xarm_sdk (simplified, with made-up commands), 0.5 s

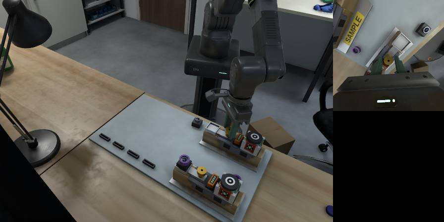R 594 92 856, 0 -1 -100, -92 -38 0, 34. Base. Camera 1187 1 1425, -74 -15 -66, -22 98 2
arm.set_servo_cartesian([594.0, 91.7, 855.7, 179.9, -0.4, -67.6])
arm.set_gripper_position(266)
base.move(0.0, 0.0, 0.0)

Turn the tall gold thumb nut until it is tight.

arm.set_servo_cartesian([593.7, 91.7, 855.3, 180.1, 0.1, -2.5])
